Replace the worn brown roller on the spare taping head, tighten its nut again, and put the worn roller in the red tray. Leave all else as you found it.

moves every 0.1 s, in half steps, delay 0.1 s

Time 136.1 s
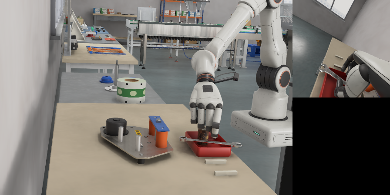C513 R562609583506598484490484402016t524541655i524594657m509562605r486557594l470555584e622489676

R482464505513506507500
R480480506513506507500
R486492506510506507500
R493494502
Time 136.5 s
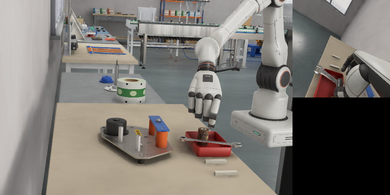C513 R559602584502600490487491401016t524541655i524594657m509562605r486557594l470555584e626487679

hold
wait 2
Rt500499501i500501502m500500501
Rt500490511i499513513m499501516
Rt500475521i500531521m498513545
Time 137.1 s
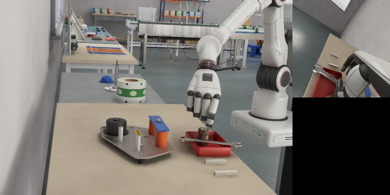C513 R557602585499600494485494401016t524540655i524594658m509562605r486557594l470555584e627487679

Rt500459520i504545516m498554565
Rt498456509i509537506m498583553
Rt497470500i508521499m502571525
Ri506507499m503533503
